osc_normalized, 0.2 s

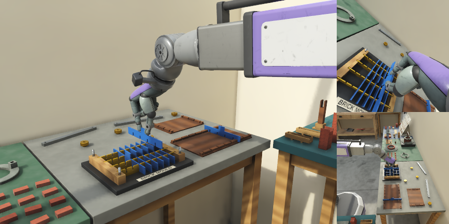R 709 139 97, 1 -2 -100, 99 14 1, 3, tips 15 30 122, 16 63 122, 7 33 70, -8 28 64, -17 31 57. Base. Camera 70 438 337, 83 -49 -27, -51 -86 -1

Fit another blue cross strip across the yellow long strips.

[-0.022, 0.252, -0.044, -0.009, -0.014, -0.004, 1.00, 0.000, 0.000, 0.000, 0.000, 0.000, 0.000, 0.000, 0.000, 0.000, 0.000, 0.000, 0.000, 0.000, 0.000, 0.000, 0.000, 0.000, 0.000]
